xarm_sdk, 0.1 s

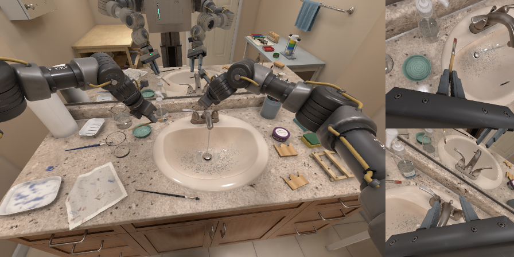R 759 -110 1028, 69 18 -70, 60 -68 42, 45. L 683 121 988, 26 -31 -92, -62 -78 9, 6. Base. Head -5 44. Camera 132 -7 1462, 71 -6 -70, -8 -100 0
right.set_servo_cartesian([758.8, -110.1, 1028.0, 149.0, -35.3, 60.4])
right.set_gripper_position(349)
left.set_servo_cartesian([682.8, 120.7, 988.2, 174.3, -23.1, -36.2])
left.set_gripper_position(47)
base.move(0.0, 0.0, 0.0)
head.move(-4.5, 44.5)

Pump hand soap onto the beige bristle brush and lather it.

right.set_servo_cartesian([743.7, -164.9, 1013.1, 144.8, -27.0, 63.5])
left.set_servo_cartesian([665.2, 95.1, 978.3, 174.5, -19.1, -27.8])
left.set_gripper_position(0)
